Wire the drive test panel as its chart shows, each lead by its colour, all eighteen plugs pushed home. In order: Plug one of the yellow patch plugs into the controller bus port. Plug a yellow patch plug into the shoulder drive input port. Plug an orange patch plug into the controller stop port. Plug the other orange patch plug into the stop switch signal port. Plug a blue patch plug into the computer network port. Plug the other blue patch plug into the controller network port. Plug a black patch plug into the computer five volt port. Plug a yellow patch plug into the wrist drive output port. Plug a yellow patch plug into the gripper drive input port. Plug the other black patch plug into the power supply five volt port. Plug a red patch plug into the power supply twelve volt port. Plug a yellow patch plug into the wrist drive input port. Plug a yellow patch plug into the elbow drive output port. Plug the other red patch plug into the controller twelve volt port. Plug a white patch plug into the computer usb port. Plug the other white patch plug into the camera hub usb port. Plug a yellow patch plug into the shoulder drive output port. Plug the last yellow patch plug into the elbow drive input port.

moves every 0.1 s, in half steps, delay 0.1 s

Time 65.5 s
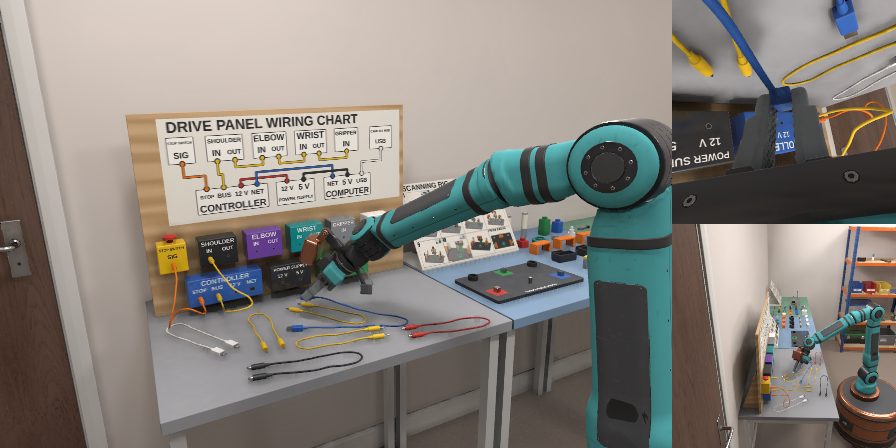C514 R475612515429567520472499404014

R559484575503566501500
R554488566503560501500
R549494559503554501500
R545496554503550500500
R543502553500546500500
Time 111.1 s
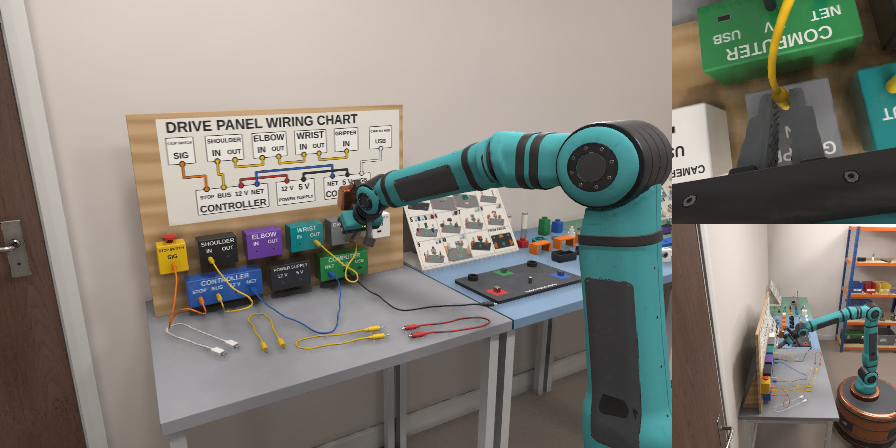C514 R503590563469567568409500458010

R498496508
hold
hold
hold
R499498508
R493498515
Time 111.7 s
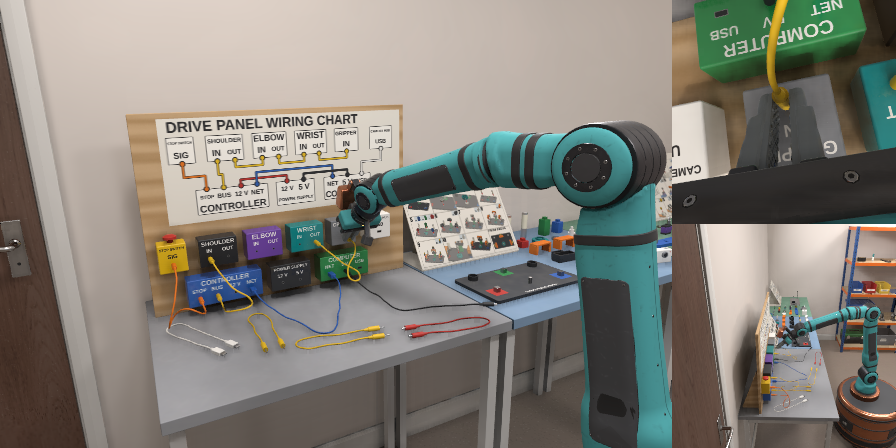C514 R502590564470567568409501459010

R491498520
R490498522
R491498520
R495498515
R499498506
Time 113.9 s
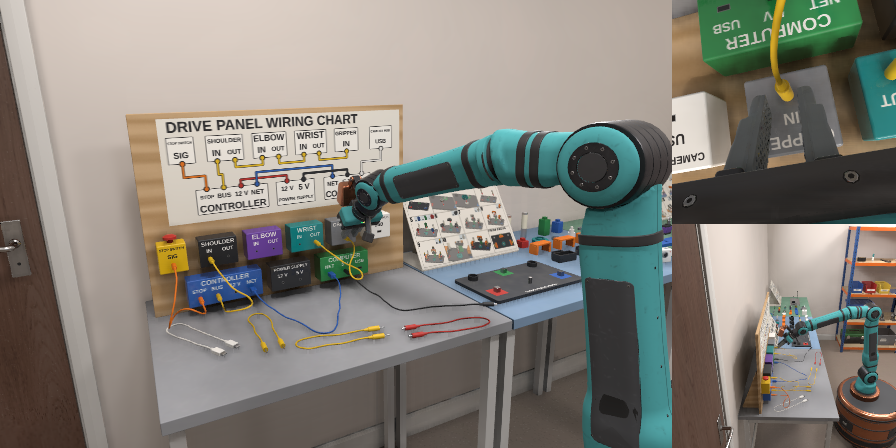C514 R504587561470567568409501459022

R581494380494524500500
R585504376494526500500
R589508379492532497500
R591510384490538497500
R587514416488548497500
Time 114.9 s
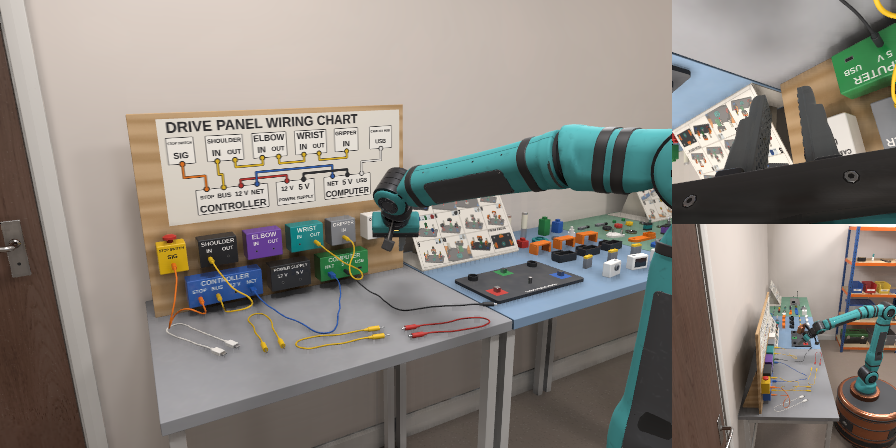C514 R533589531509576564401499514022

R519512541490542502500
R512504521494524502500
R506500508
hold
hold
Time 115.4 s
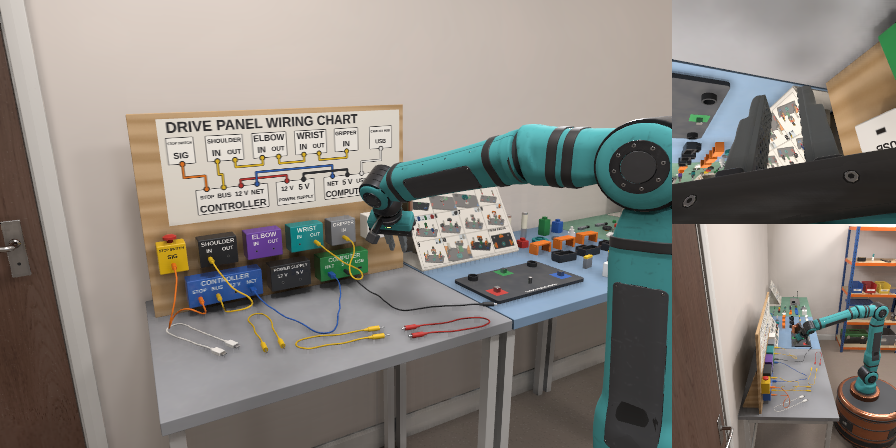C514 R537592539524581553409500542022

R522498496502514499500
R546500490505528497500
R580504482506548495500
R607506475510562493500
R626512472509572492500
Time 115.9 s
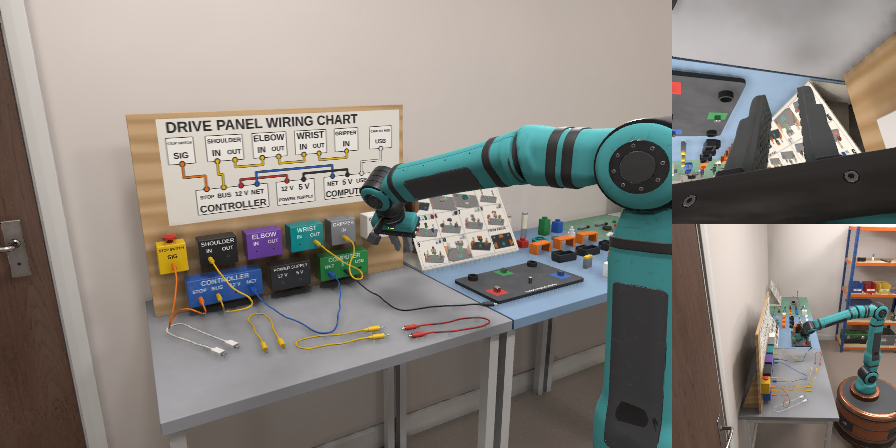C514 R542592538531580551415500552022

R633516468510578490500
R635524466508580488500
R634534464506580487500
R631542463505580486500
R630550463503580486500
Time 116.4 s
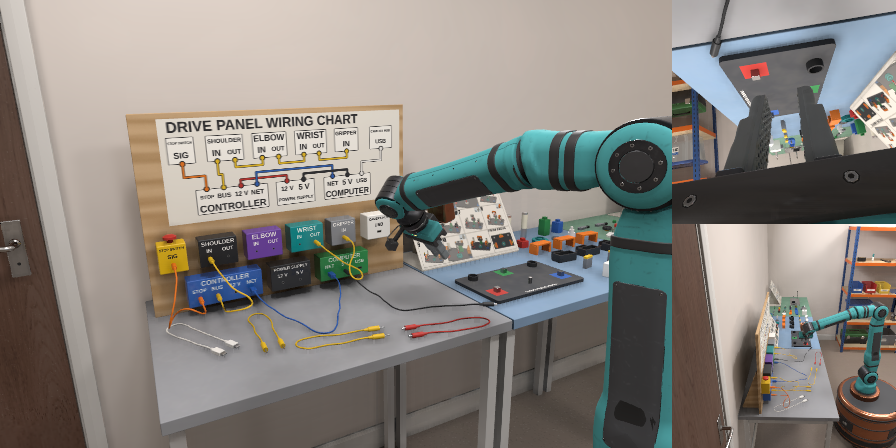C514 R567596532558575533452499587022

R622558462502576486500
R610564466500570485500
R586572473500554488500
R560576479499538492500
R534574488500522496500
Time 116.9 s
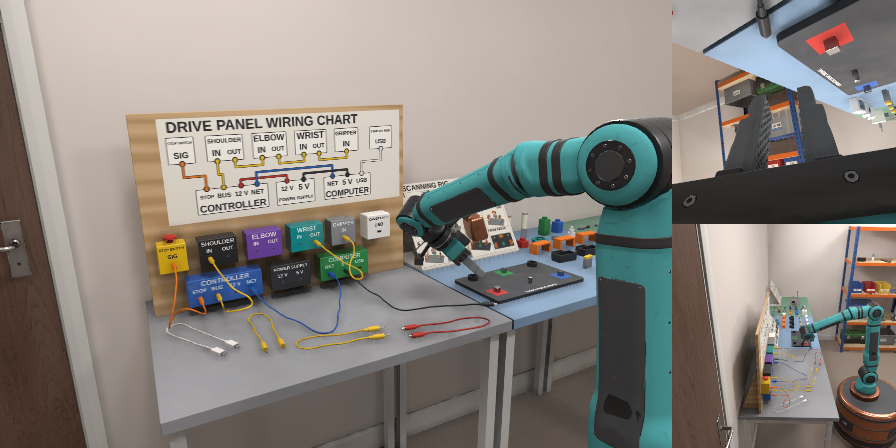C514 R590608526573568501499500600022

R516562493
R506540496500504498500
hold
hold
hold
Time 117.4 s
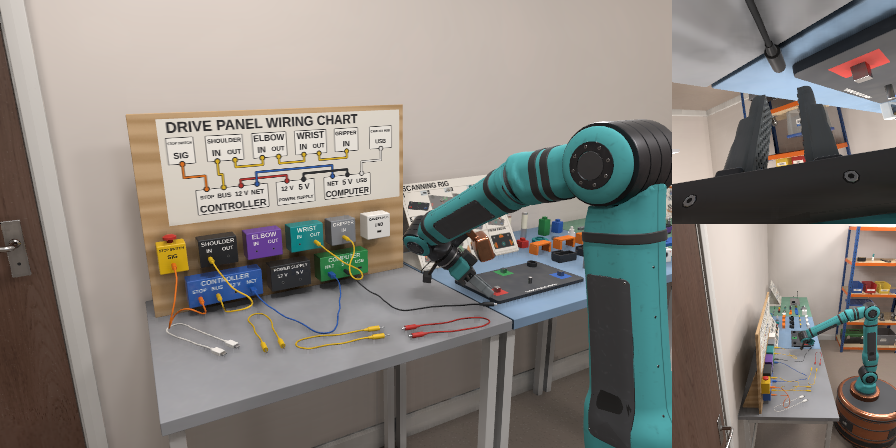C514 R595620524574567494509500600022

R502498500
hold
hold
R486510501500500500494
R474520500
R470536501
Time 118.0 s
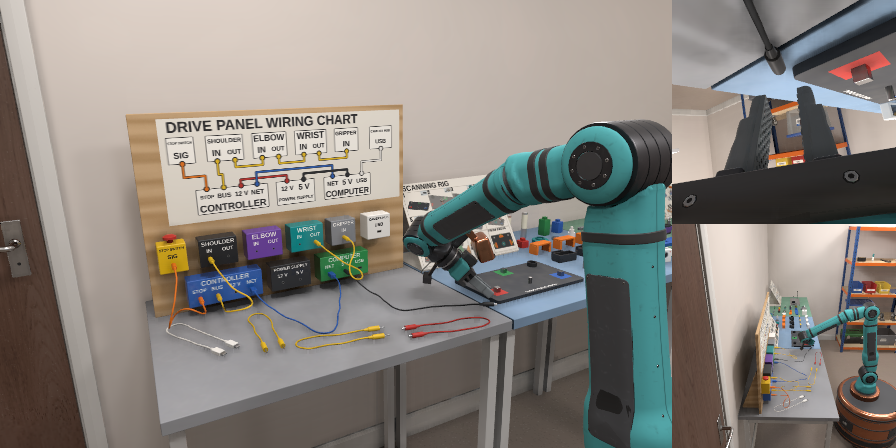C514 R594620524574567494509500600016

R480540500500500502500
R498534498
R514522497
R524508496
R528502496500500500500
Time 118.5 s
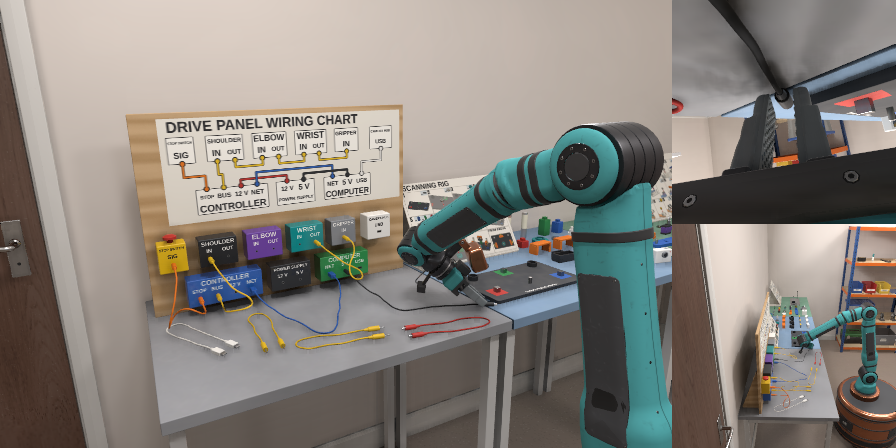C514 R591627525574567494509500600016

hold
R512498499
hold
hold
hold
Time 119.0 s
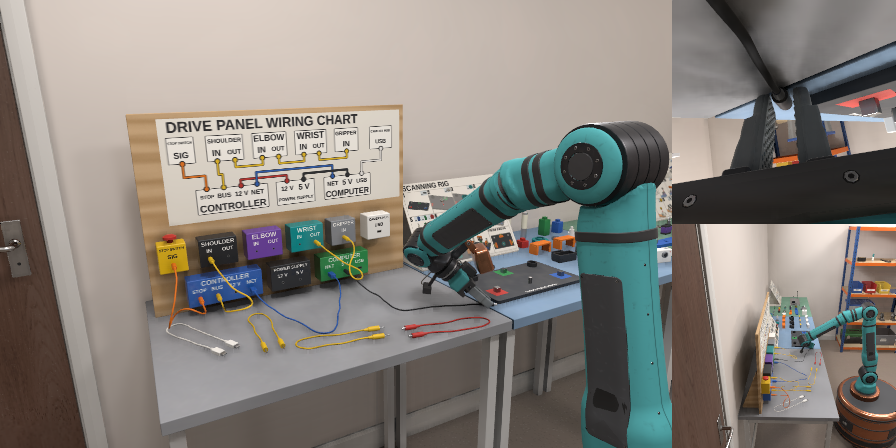C514 R595628524574567493509500600016

R502498498500500500484
hold
hold
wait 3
R500474498
R494450499500496500500
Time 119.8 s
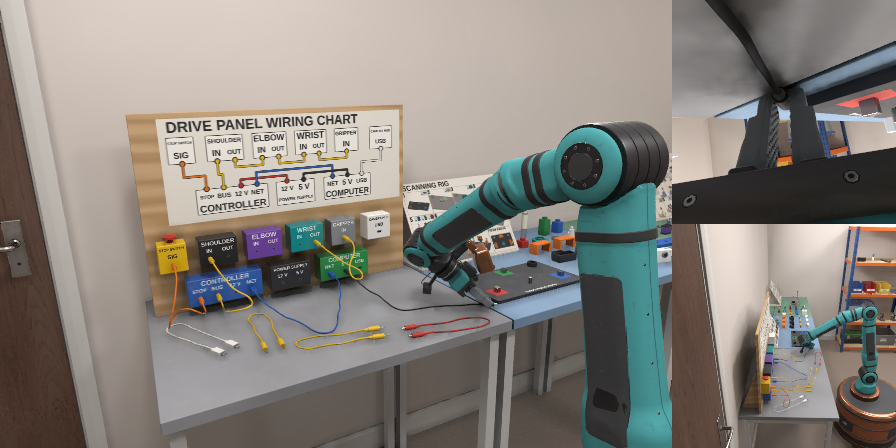C514 R595628524574567493509500600011

R474424496500484500500
R445416493500466500500
R409428490500444500500
R378448486500426500500
R359466486500416500500
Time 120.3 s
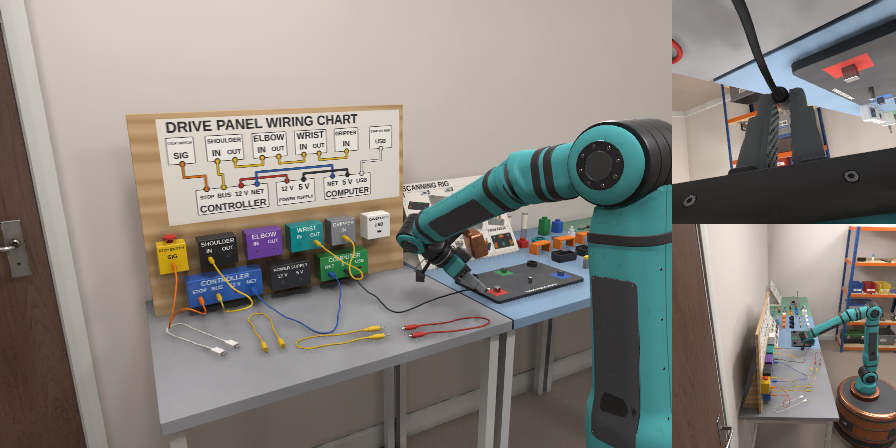C514 R588615524574567504494501600011

R348476485502412500500
R345480482501410502500
R342484483501408503500
R339488479499408502500
R338492478499408502500
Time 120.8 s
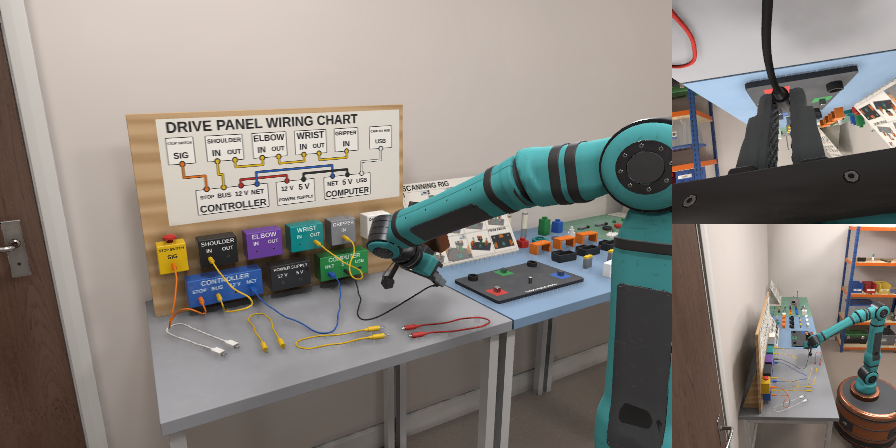C514 R558610521560566545440501580011

R340494472500408503500
R340496467500408503500
R338498466499408503500
R335500472499408503500
R333502496499412503500
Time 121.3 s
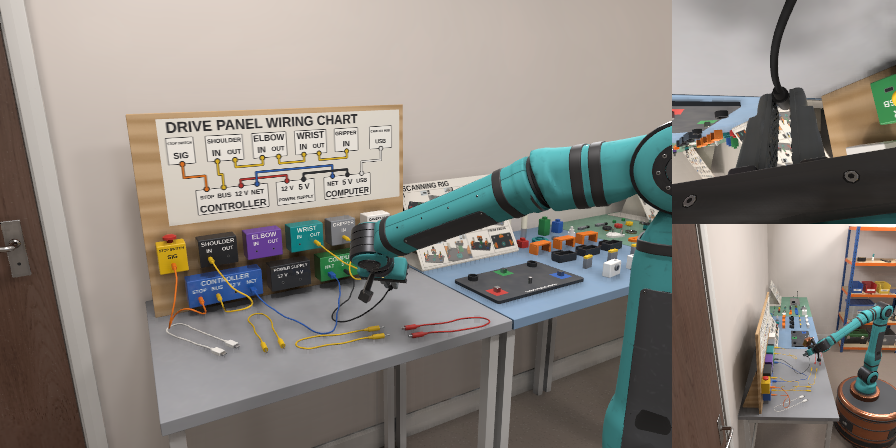C514 R526609516523567571405501530011

R336504524499420504500
R343506555500432504500
R354506579500444504500
R368506592500454502500
R380506597502460502500
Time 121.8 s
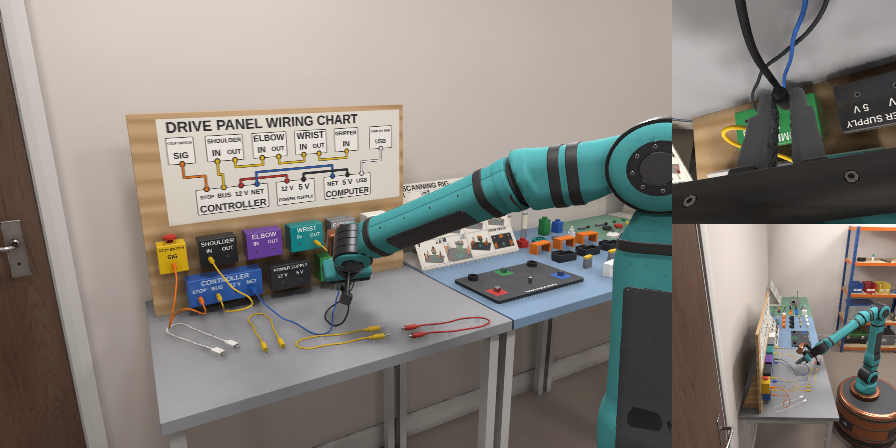C514 R494610521485568572402501478011

R405510591501470502500
R428514579501480503500
R449518570501488503500
R462520564
R470522557
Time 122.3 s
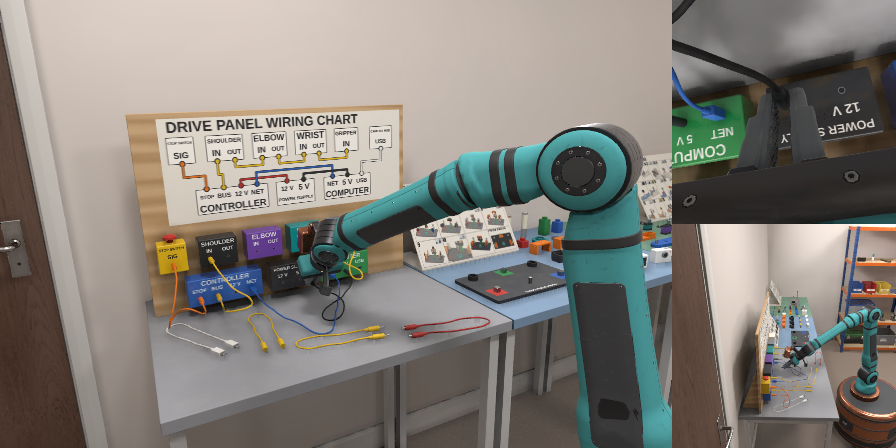C514 R475613538470567568409500460011

R475520550
R486514535
hold
hold
hold
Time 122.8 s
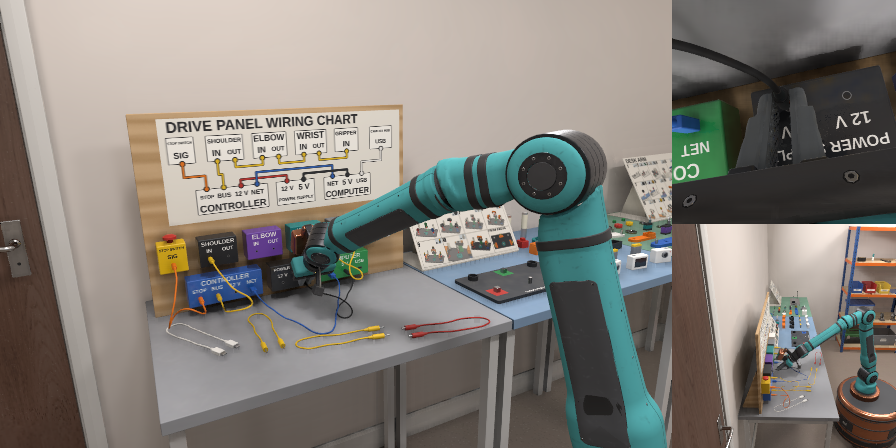C514 R470617547469567567409500458011

hold
R498498504500498500500
R496498509500496500500
R494498513
R494498513
hold
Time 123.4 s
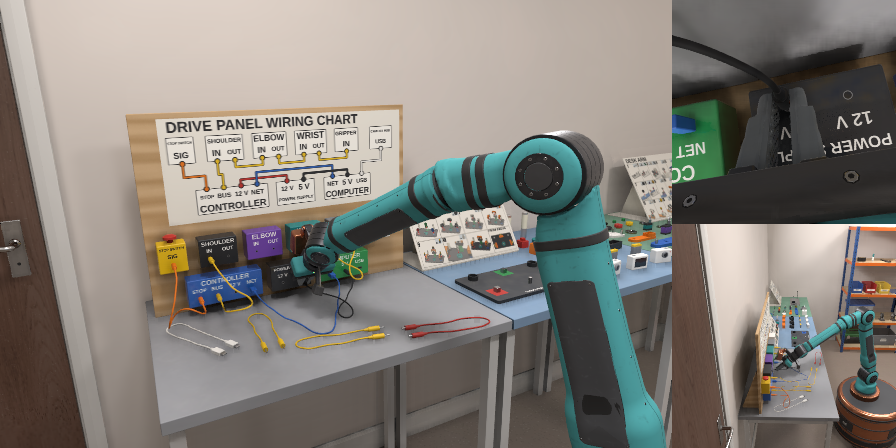C514 R470617549468567567410500457011

hold
R498496504
hold
hold
R497496505
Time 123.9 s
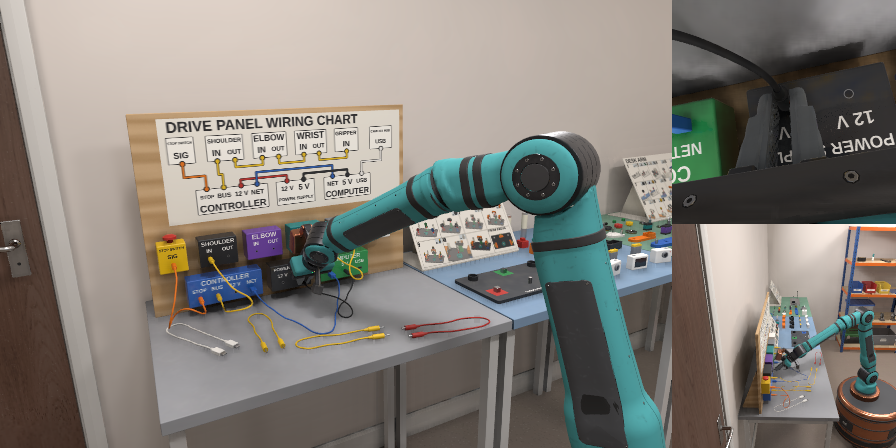C514 R469617550468567567410500457011

R497496512
R495496515
R493496519
hold
hold
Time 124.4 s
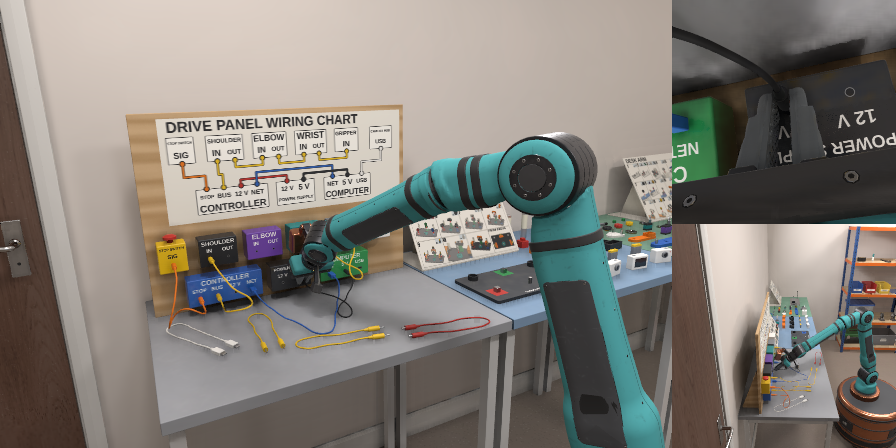C514 R469617551469568566410500457011

R497498505
R499498502
R501498498
hold
hold
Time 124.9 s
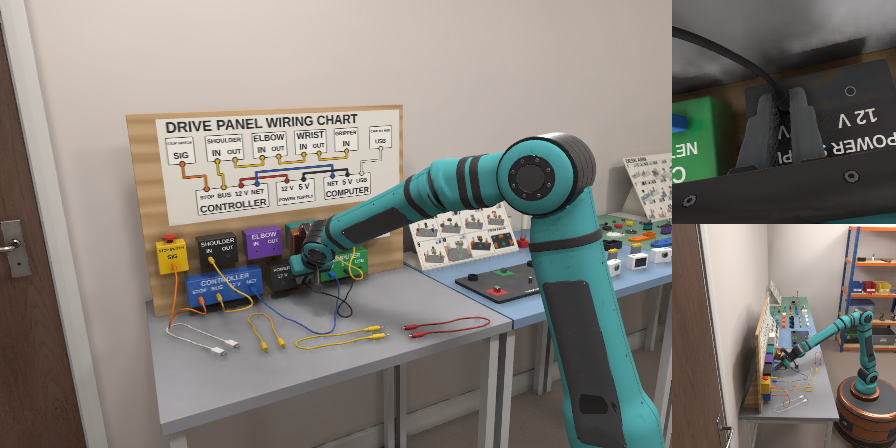C514 R469617551469568567410500457011

R501496498
hold
hold
R501496498502500501514
R501496498502500501511
hold
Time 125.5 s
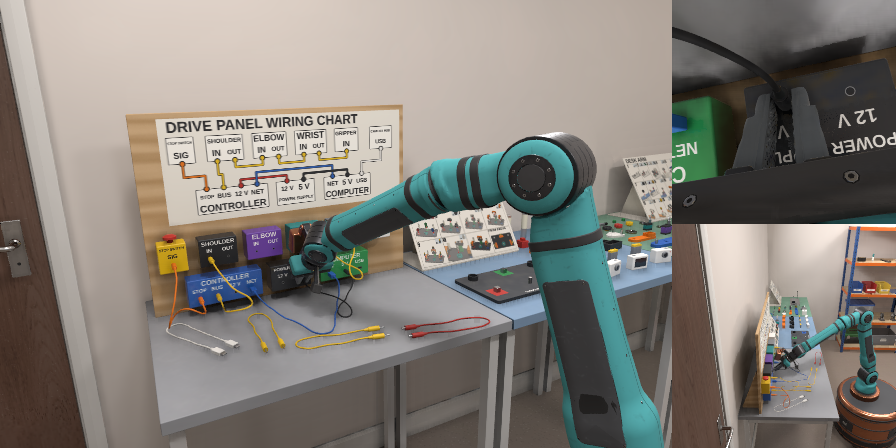C514 R468617551468567567410500457022

hold
R507490490
R513476477
R528462451500496500500
R545452424500492500500
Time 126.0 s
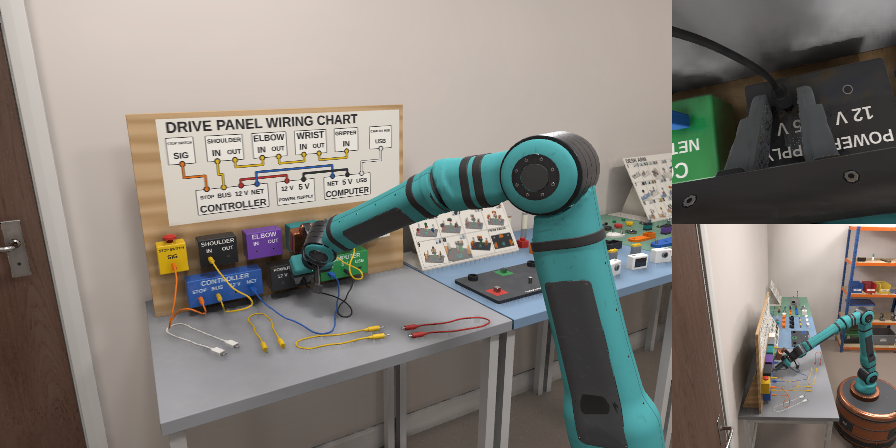C514 R469615549468567567410500457022

R561454400500486500500
R573466389499482502500
R580478384499478502500
R583486382500474500500
R584488382498472499500
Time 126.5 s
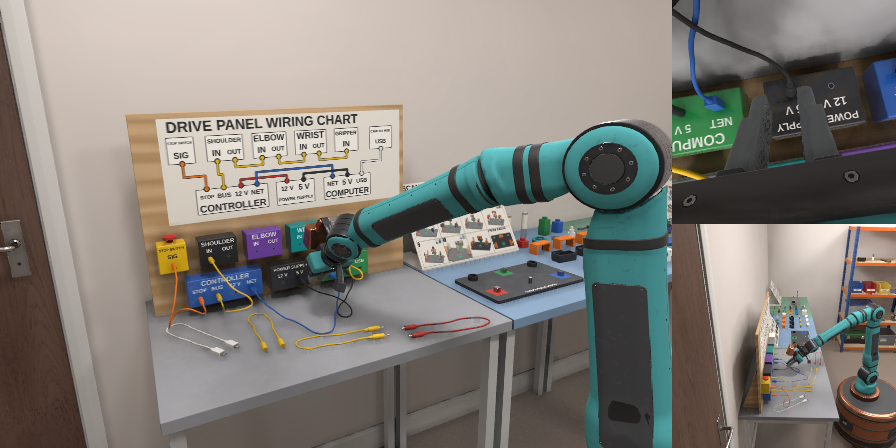C514 R482608530461567564415500448022

R585486386498470499500
R580488400498468499500
R572488419500468500500
R561490442500468500500
R553490462500466500500
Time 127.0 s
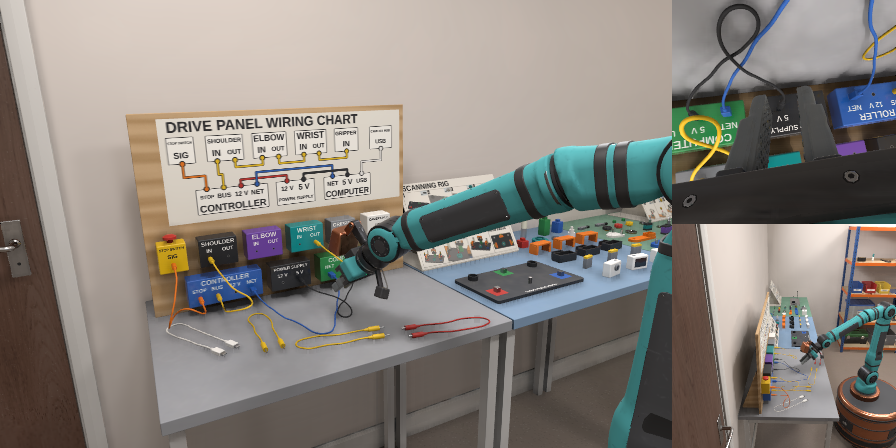C514 R497606510449567554428500431022

R551490474499464499500
R550490481499460499500
R557490481498452501500
R566492478498444501500
R579494475499434503500
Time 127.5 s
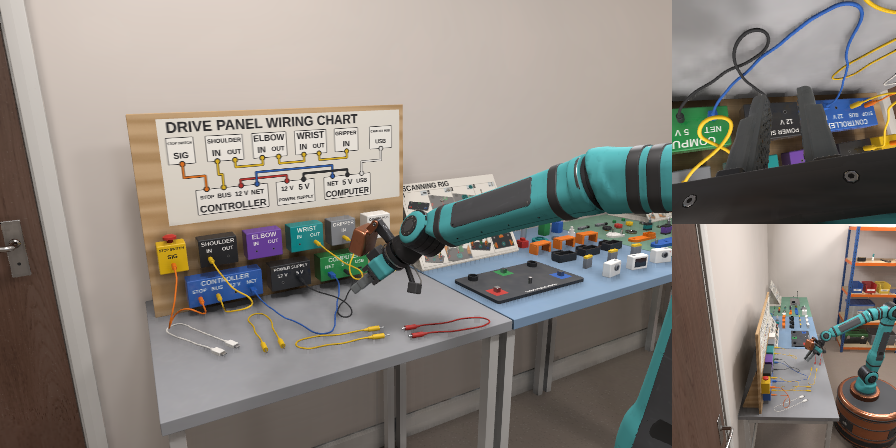C514 R508605505437568538448500414022

R593498469501426502500
R604506468501418502500
R611514466501414502500
R608530468500418500500
R590550473498432500500
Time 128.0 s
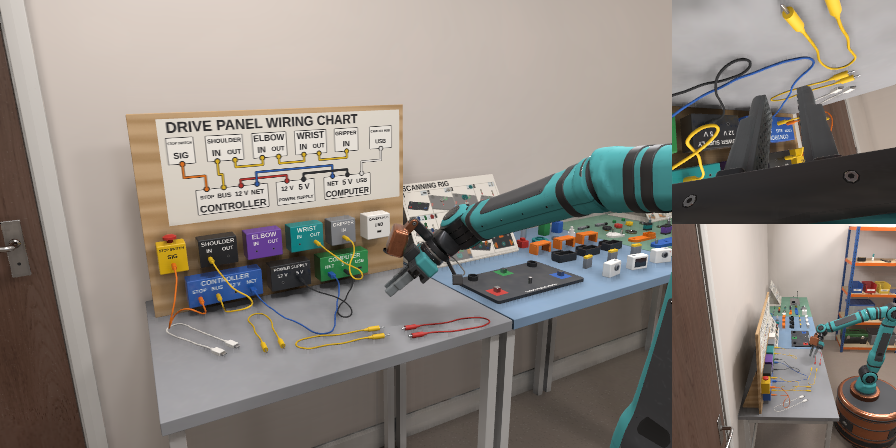C514 R527606499425567502498501400022

R565568478498450498500
R538572487
R518564491498486498500
R507540496
hold
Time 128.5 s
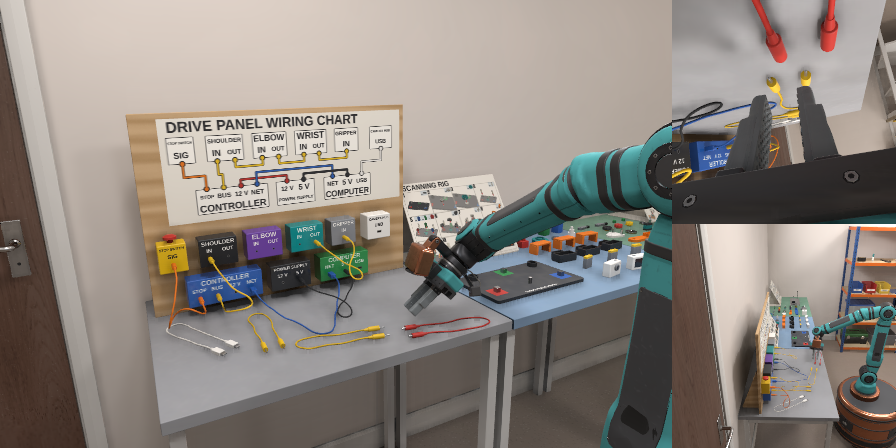C514 R537618496428566482525500403022

hold
hold
hold
R501514498
R501528496500498500500
R501542496
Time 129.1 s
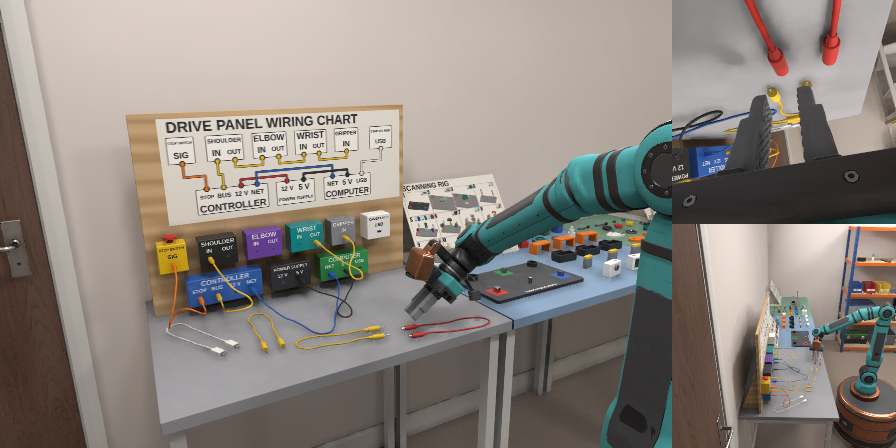C514 R537621496428567481525500403022

R499542496
R501530498
hold
R501504498
hold
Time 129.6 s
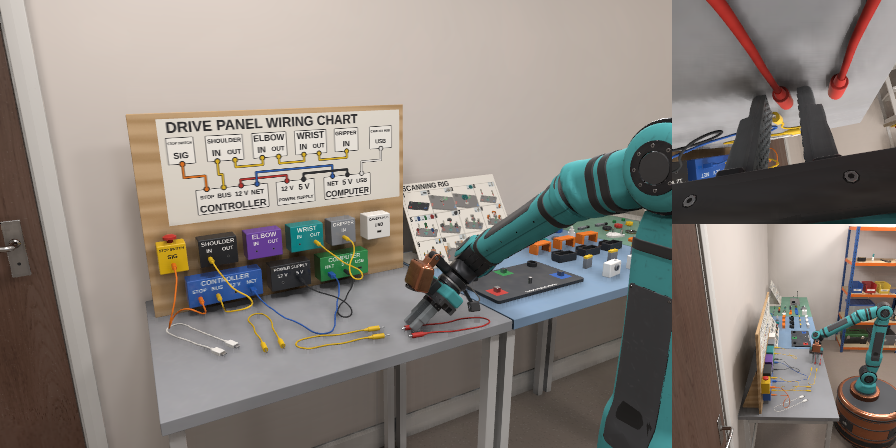C514 R537628496428567481526500403022

R501498498501498498478
hold
hold
R501498498500500500500
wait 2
R501478498
R496454499500502500500
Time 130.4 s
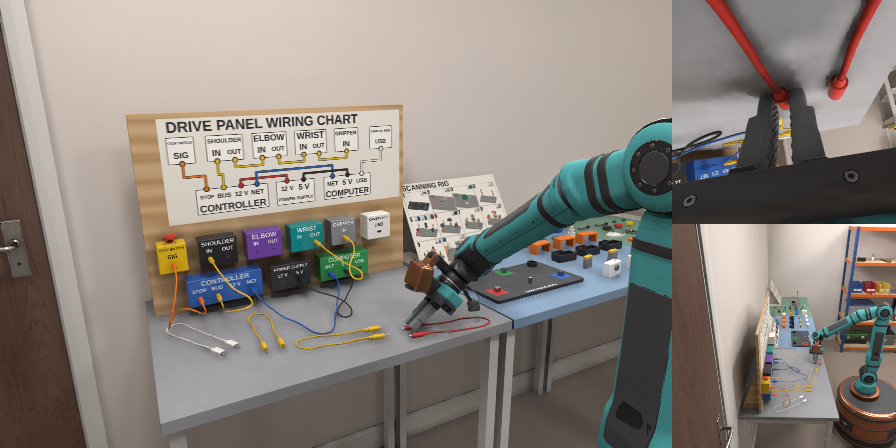C514 R537628496429567480527500404011

R479426502500514500500
R456412509500528500500
R420422514502548500500
R391440520502566500500
R371460525502578502500
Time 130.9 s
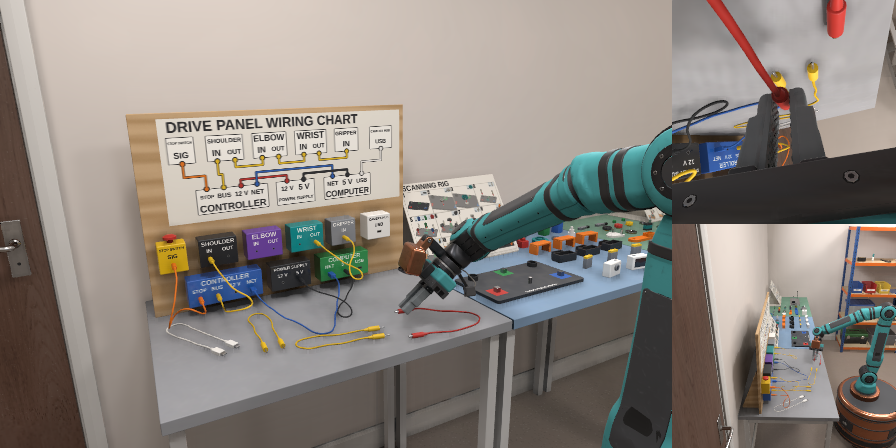C514 R532616497427568488515499401011

R366470528502584502500
R375476526502580502500
R388482523502574502500
R404486521503564503500
R416490521503554503500
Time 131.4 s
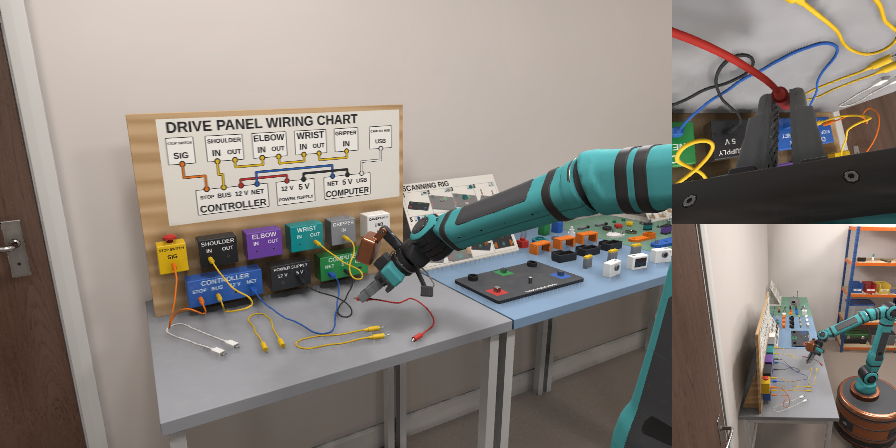C514 R507610502432569527463500407011

R426492522504544503500
R434494521501536502500
R439496525501532502500
R442498526501532502500
R440498534501532502500
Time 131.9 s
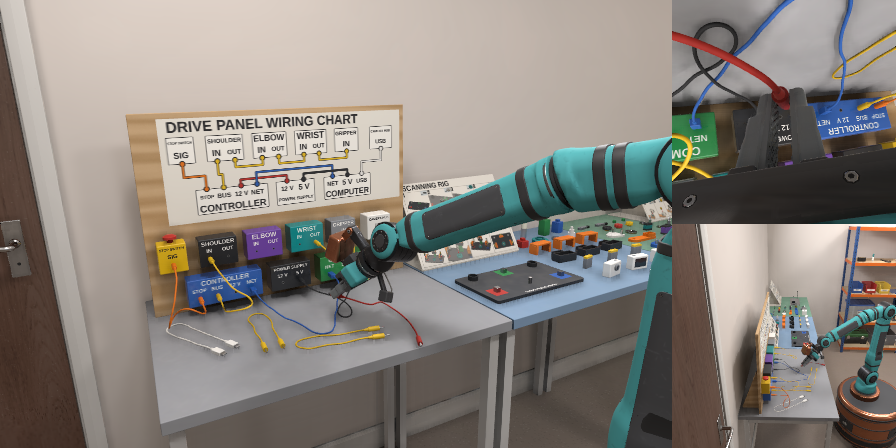C514 R492609507444568547436500423011

R434500543501534501500
R422500560501536501500
R411502576501540501500
R406504588502540501500
R409508592502538501500
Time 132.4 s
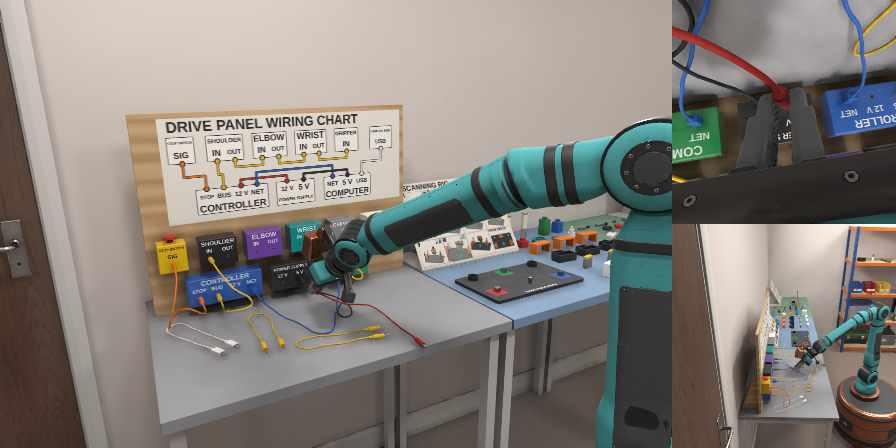C514 R478610517456568559420500440011

R426510583502528501500
R444514571502520501500
R460516562
R469518558502506501500
R474520554
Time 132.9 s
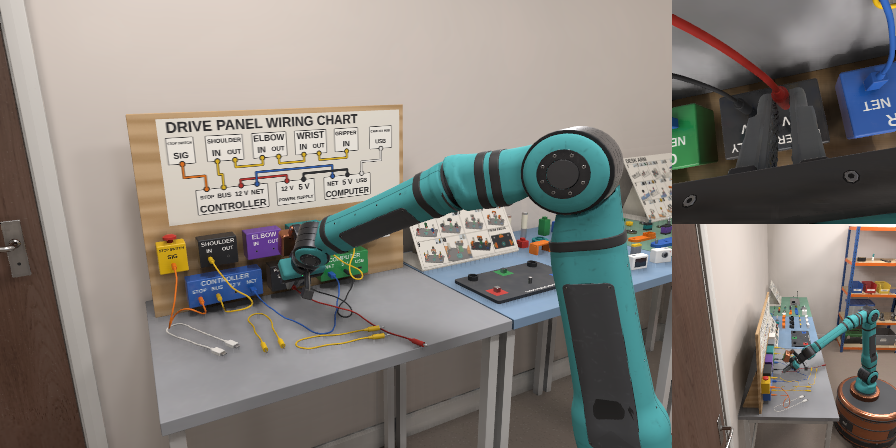C514 R463613533468568566410500456011

R478520547
R486512533
hold
hold
hold
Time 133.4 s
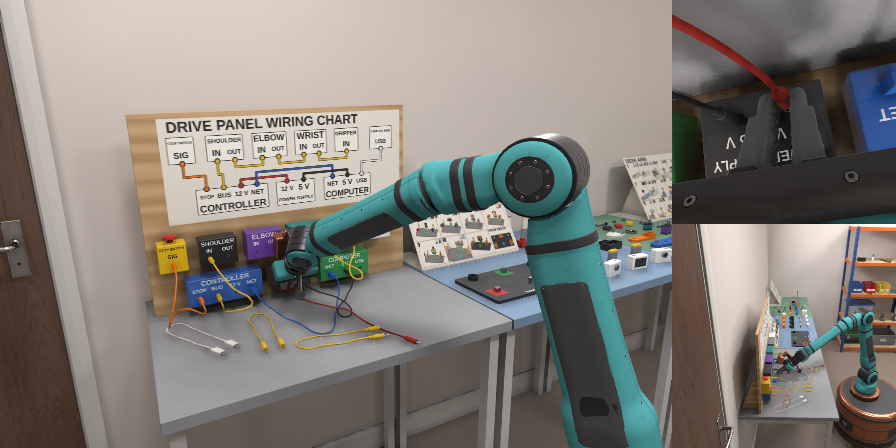C514 R459617542468567567410500457011

R501498498
hold
R499498502
R499496506500502500500
R498496510498504499500
R497496512
R496496509
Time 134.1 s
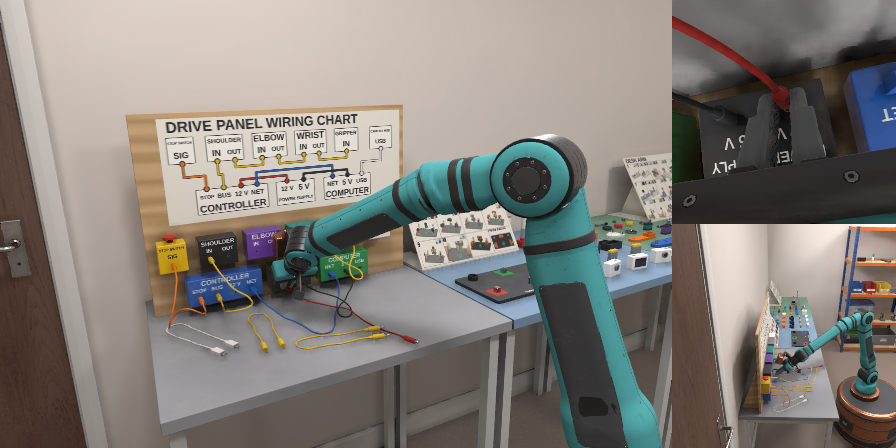C514 R458617543469567567409500458011

R496496509
R499496506
R499496506
hold
hold
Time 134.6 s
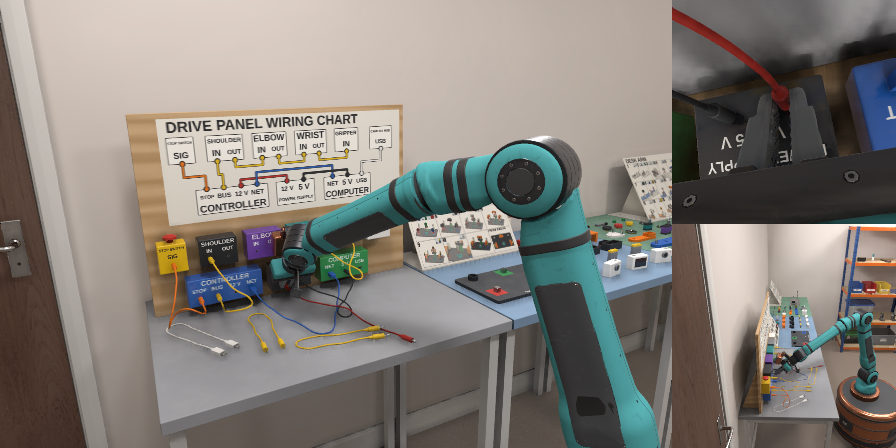C514 R457617544470568567409500459011

hold
R498496505
R495496511
R493496515
R493496516
R493496515
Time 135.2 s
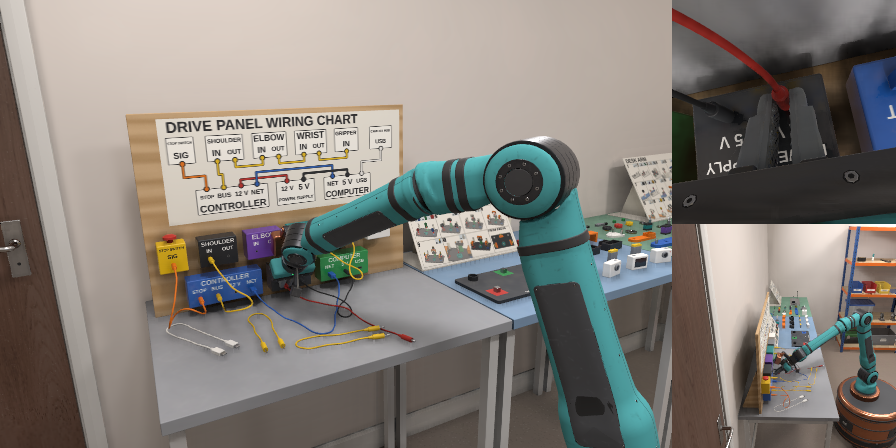C514 R457617545470569566409500459011

hold
R498496505
R500498500
R501498498
R502496496
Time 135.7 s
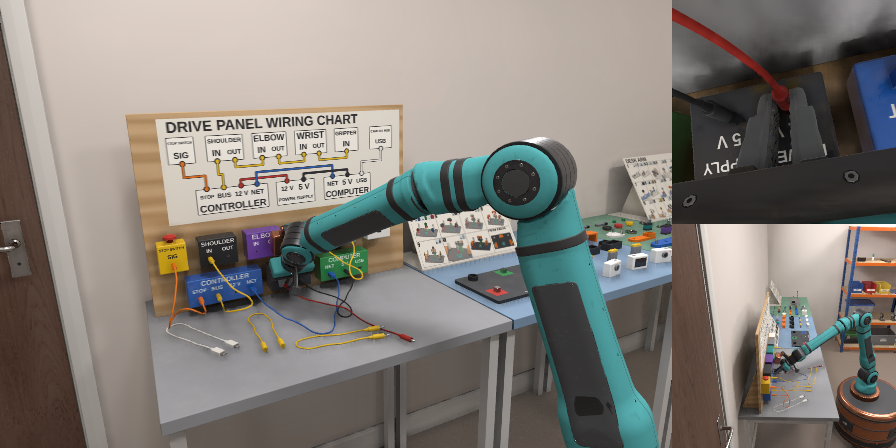C514 R457617546471569566409500459011

hold
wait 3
R503496497
hold
hold
R502496495500500500515
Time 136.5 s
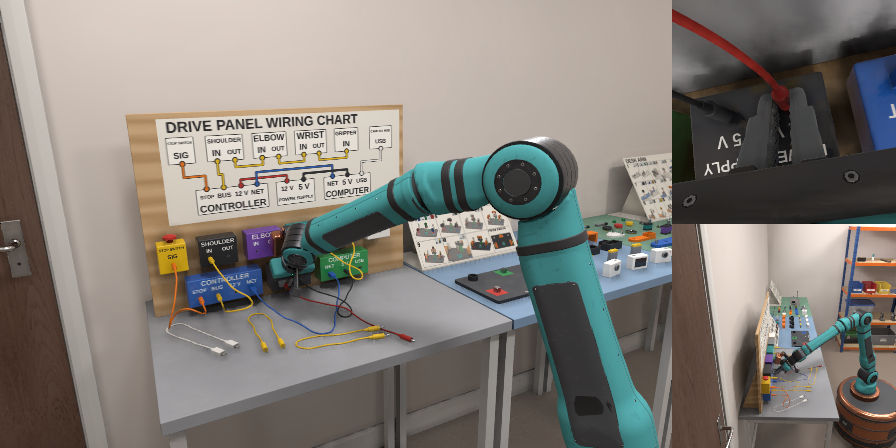C514 R457617546470568567409500459011

R502496495500500500511
hold
hold
R506488492
R513474477
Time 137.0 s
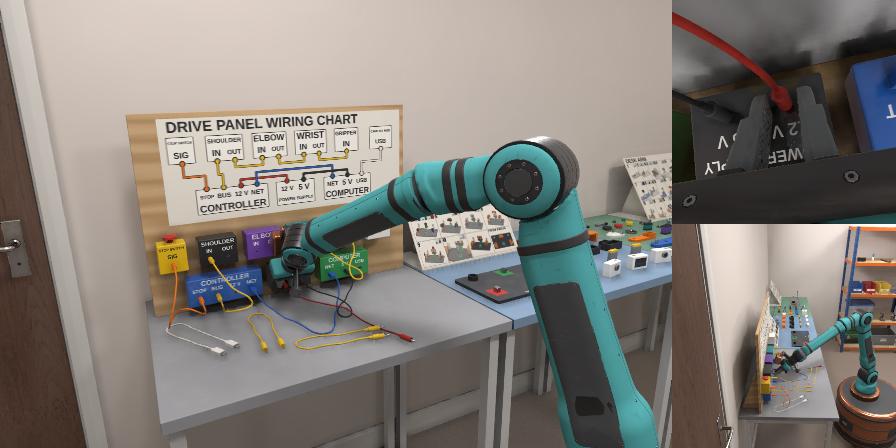C514 R457617545470568567409500459022

R525458450500494500500
R540446417500482500500
R552446392498468499500
R559452378497454501500
R557462383498448499500
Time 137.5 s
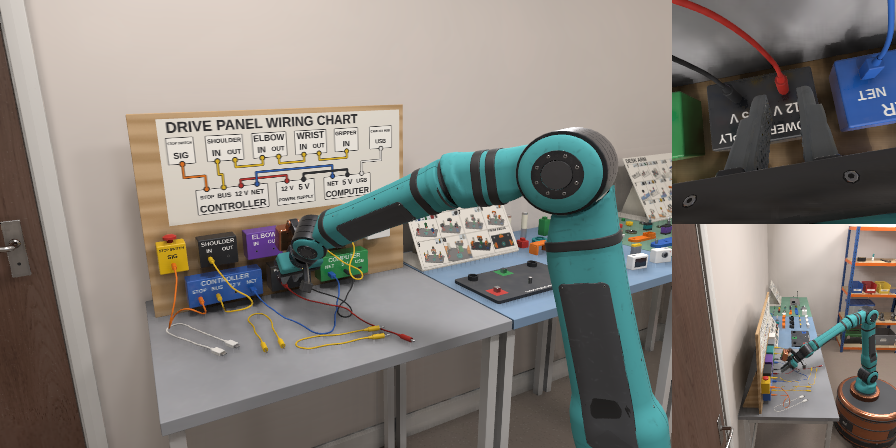C514 R463609532463568563414500450022

R548470398498448499500
R538474419497450498500
R529476438496450499500
R521476456496448499500
R514472471496446498500
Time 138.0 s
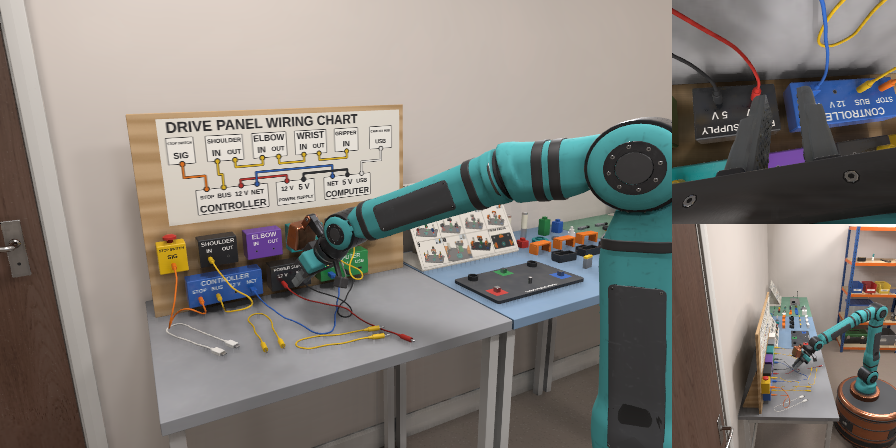C514 R471603514445570546436500423022

R506468488498442497500
R499464506498434497500
R495460519499430498500
R492464526497434499500
R492472526498448501500
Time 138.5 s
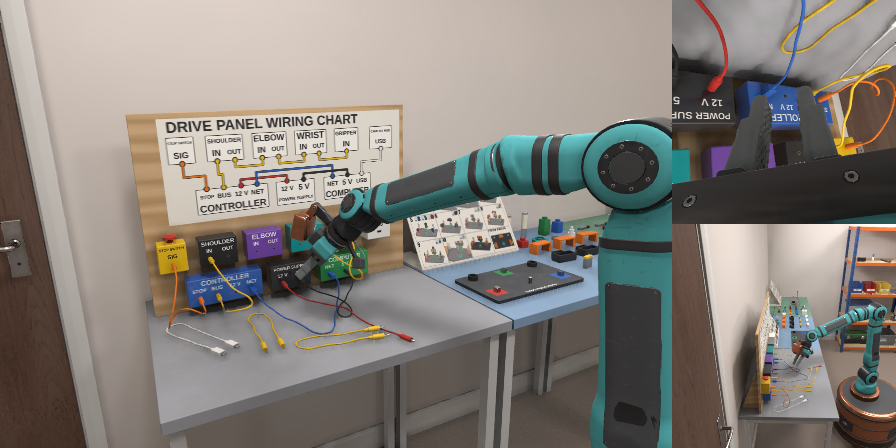C514 R472598513433572519473501404022

R496482517498468500500
hold
hold
hold
hold
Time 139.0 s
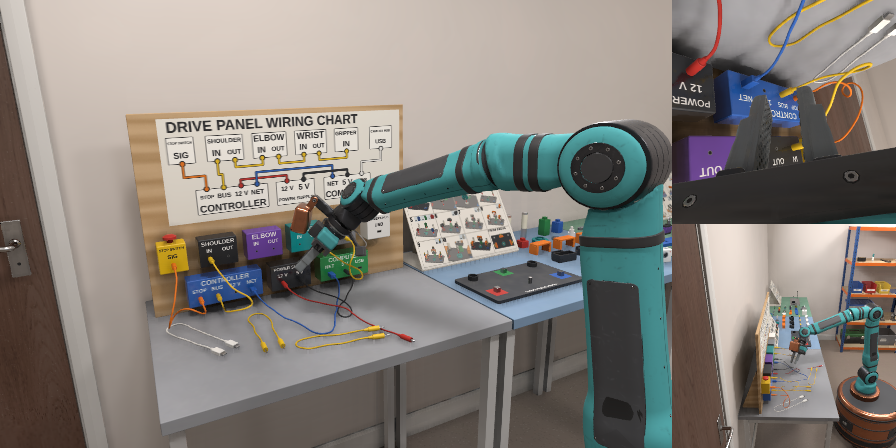C514 R471595516431572506491500400022

hold
hold
R502498500
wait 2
R502498480500486500500
R504498457502472498500
R506498427502450496500
R509498404502434494500
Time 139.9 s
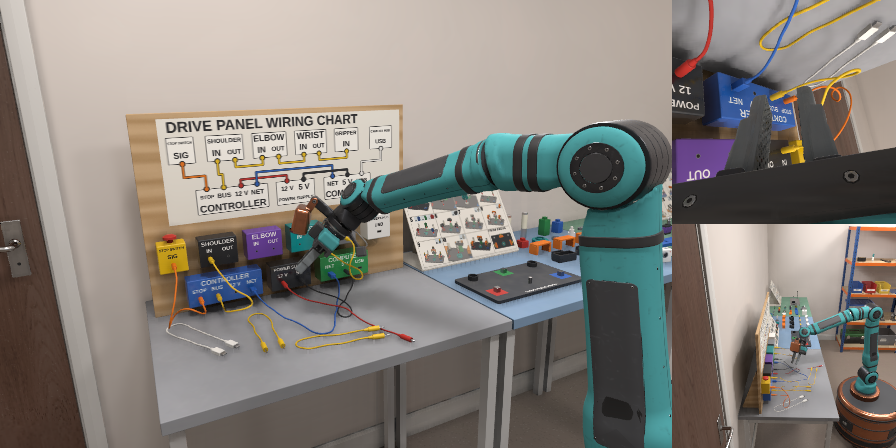C514 R471595513431572500499500400022

R511498390500424494500
R512500387501420494500
R511502394501418494500
R509504403502416494500
R500508422503416495500
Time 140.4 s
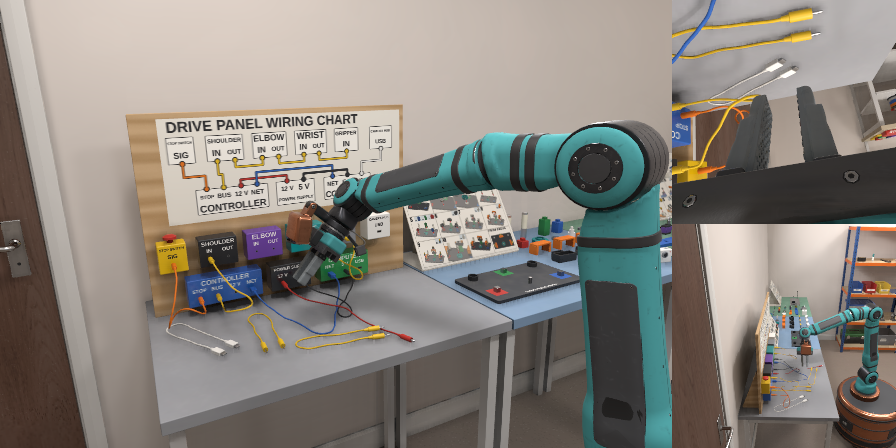C514 R472596492442576469548501413022

R493510444502416494500
R485516465503416493500
R479518479503416494500
R476522486505416496500
R475524490505416497500
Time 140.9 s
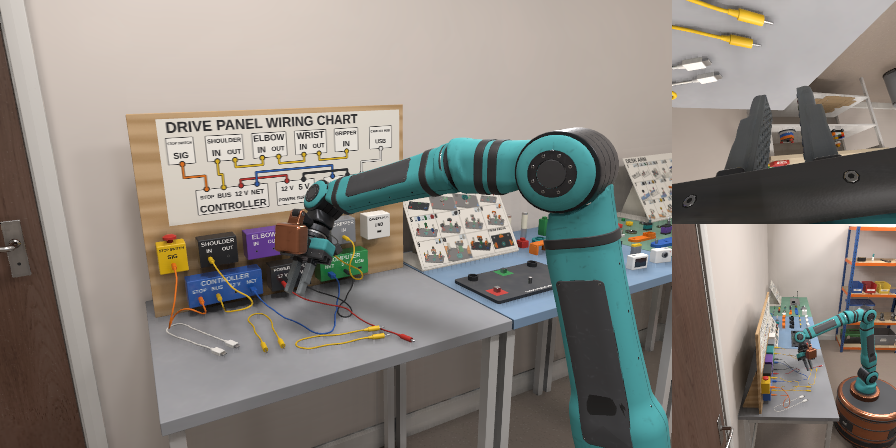C514 R470599483471579446588500453022

R474528492505416497500
R475532494506418498500
R474538495506418499500
R476544496504420500500
R480556496498432498500
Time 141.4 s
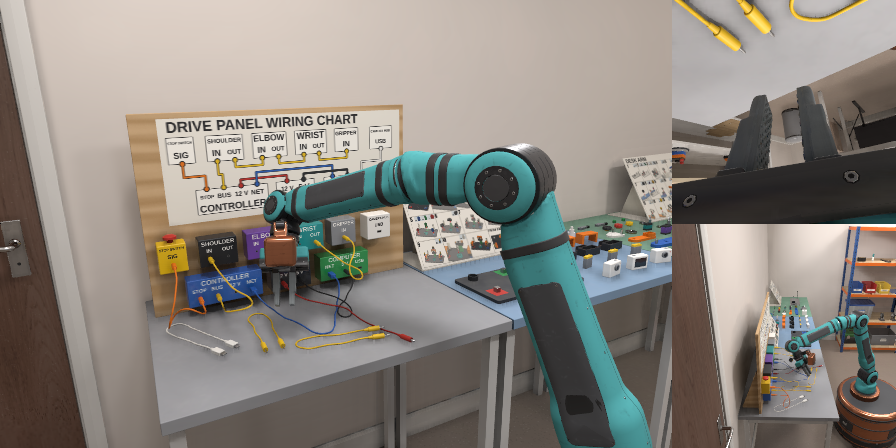C514 R465606482504581442600500508022

R484568496490448497500
R493570496487468495500
R497562495487484496500
R501540496491494497500
hold
